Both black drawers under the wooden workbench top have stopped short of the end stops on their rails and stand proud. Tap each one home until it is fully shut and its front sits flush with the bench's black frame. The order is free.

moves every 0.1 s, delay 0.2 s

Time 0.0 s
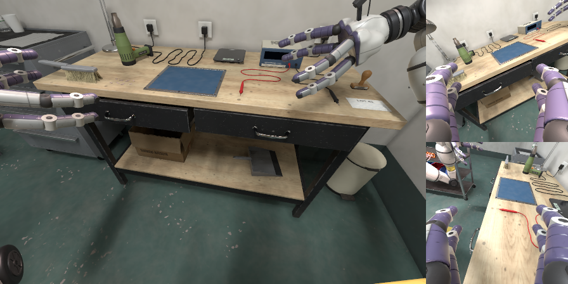C544 R563554401412546512506487599202t529383735i529616735m471616735r471384735e671594311 L391553361543525587582529451202t529617735i529383734m471383734r471617734e340648273

hold
R496500496501500499500 L502502501500501501500
R490500491502499497500 L507507503499502503500
R482500483504499494500 L513514505498503506500
R474500475506498491500 L519521507497505510500e496497500
R468502468507497489500 L524526508497507512500e496496501
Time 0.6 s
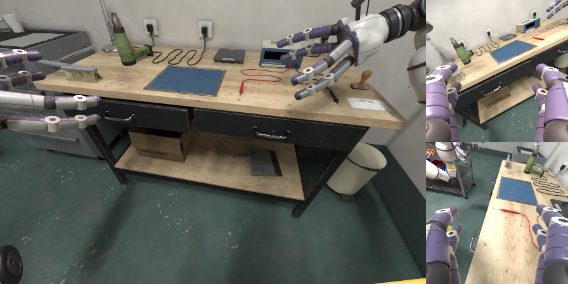C544 R561554399413548512505485599202t529383735i529616735m471616735r471384735e671593311 L393555362544527586580532449202t529617735i529383734m471383734r471617734e340648273

R465504463508497487500 L528531508496508513500e496495501
R464510461509497486500 L529534507496508514500e495495501
R466512460509497486500 L527534506496508515500e495495501
R468517461508496486500 L525536505496508515500e490492499
